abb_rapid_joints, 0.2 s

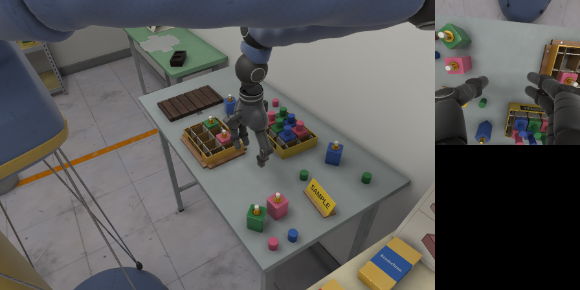R joints 91 54 -120 123 -64 -15 79, 559 -303 129, 0 3 -100, 25 97 3, 73, tips 0 -49 176, 15 47 178, -15 47 178. Torso joints 880. Base. Camera 38 -762 748, 50 58 -65, 71 -70 -8
MoveAbsJ [90.8,54.3,-119.6,123.3,-63.6,-14.8,79.4], vmax, fine, tool0;
g_MoveTo 73.4;
Set_thumb [0.0,-48.7,176.4];
Set_index [15.2,47.4,177.9];
Set_middle [-15.2,47.0,178.3];
Set_torso [879.6];
Set_base [0.0,0.0,0.0];

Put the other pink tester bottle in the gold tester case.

MoveAbsJ [91.5,59.9,-120.9,123.9,-63.5,-15.0,73.5], vmax, fine, tool0;
g_MoveTo 73.9;
Set_thumb [0.0,-49.0,176.4];
Set_index [15.2,47.9,177.9];
Set_middle [-15.2,47.1,178.3];
